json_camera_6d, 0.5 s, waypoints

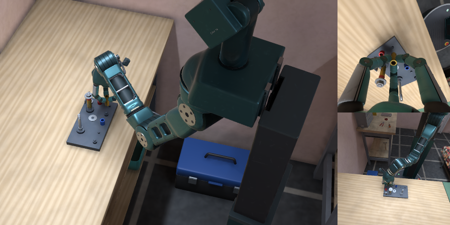R -221 -54 1831, -5 66 75, 19 74 -64, 11, tips 0 -14 152, 12 7 152, -11 7 152. Base. Camera 1432, 5 -66 -75
{"arm": {"position": [-0.221, -0.054, 1.831], "rotation": [0.980, -0.113, 0.166, 0.195, 0.744, -0.639], "gripper": 0.011, "thumb": [0.000, -0.014, 0.152], "index": [0.012, 0.007, 0.152], "middle": [-0.011, 0.007, 0.152]}, "base": [0.000, 0.000, 0.000]}

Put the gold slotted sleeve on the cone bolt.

{"arm": {"position": [-0.300, -0.034, 1.694], "rotation": [0.980, -0.114, 0.166, 0.195, 0.743, -0.640], "gripper": 0.000, "thumb": [0.000, -0.008, 0.148], "index": [0.003, 0.002, 0.147], "middle": [-0.003, 0.001, 0.147]}, "base": [0.000, 0.000, 0.000]}
